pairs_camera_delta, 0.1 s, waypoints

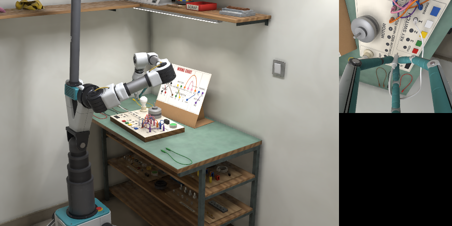R -207 -106 2949, -10 75 65, -94 14 -30, 6, tips 0 -11 199, 8 7 199, -6 5 198. Base. Camera 1935, 0 -94 -34

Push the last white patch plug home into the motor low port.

position x=+3 y=+17 z=+48 rotation rx=+6.1 ry=-1.2 rz=+3.7 grip=-1 thumb thumb_x=+0 thumb_y=+16 thumb_z=-6 index index_x=-17 index_y=-13 index_z=-8 middle middle_x=+16 middle_y=-10 middle_z=-7 | base forward=+0 left=+0 turn_left=+0.0
